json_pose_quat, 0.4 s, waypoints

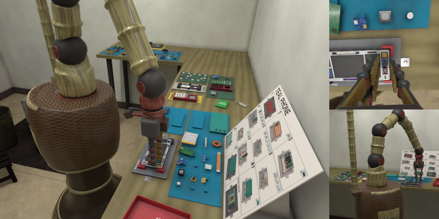R 181 -481 50, 2 0 -100, -67 -75 -1, 20. Camera -65 -991 577, 42 75 -51, 88 -48 2
{"arm": {"position": [0.181, -0.481, 0.050], "rotation": [0.005, -0.934, 0.357, -0.009], "gripper": 0.020}}

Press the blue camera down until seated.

{"arm": {"position": [0.184, -0.479, 0.046], "rotation": [0.034, -0.932, 0.360, -0.012], "gripper": 0.000}}
